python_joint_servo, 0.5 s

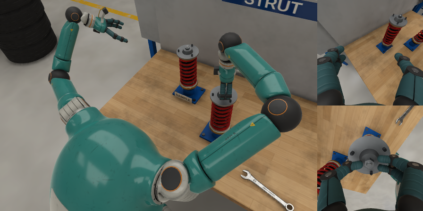R joints 142 62 -95 95 -62 90 26, 507 -134 316, -1 -1 -100, -84 -54 2, 30, tips 0 -24 129, 12 23 131, -12 23 130. L joints 41 76 37 96 -84 91 -108, 525 443 383, 65 -45 -61, -58 -82 -1, 118, tips 0 68 145, 12 -67 146, -12 -67 147. Torso joints 381. Base. Camera -118 -428 1076, 43 47 -77, 63 -76 -12
right.servo_j([2.472, 1.090, -1.651, 1.654, -1.085, 1.568, 0.462])
right.gripper.move(0.030)
right.move_thumb(0.000, -0.024, 0.129)
right.move_index(0.012, 0.023, 0.131)
right.move_middle(-0.012, 0.023, 0.130)
left.servo_j([0.714, 1.331, 0.644, 1.678, -1.463, 1.589, -1.887])
left.gripper.move(0.118)
left.move_thumb(0.000, 0.068, 0.145)
left.move_index(0.012, -0.067, 0.146)
left.move_middle(-0.012, -0.067, 0.147)
torso.move(0.381)
base.move(0.000, 0.000, 0.000)

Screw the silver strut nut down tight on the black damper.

right.servo_j([2.373, 1.091, -1.506, 1.652, -1.150, 1.638, -0.671])
